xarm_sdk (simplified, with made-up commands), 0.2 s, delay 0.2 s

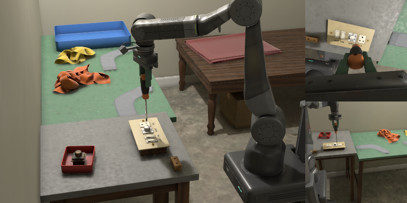R 453 -253 241, 1 0 -100, 29 -96 0, 31. Base. Camera 758 1290 960, -19 -87 -45, -98 22 -1
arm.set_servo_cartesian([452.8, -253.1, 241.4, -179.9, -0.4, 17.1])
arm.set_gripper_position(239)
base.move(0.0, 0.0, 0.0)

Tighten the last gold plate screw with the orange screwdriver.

arm.set_servo_cartesian([451.7, -190.7, 241.7, -179.9, -0.3, 66.6])
arm.set_gripper_position(167)
base.move(0.0, 0.1, 0.0)
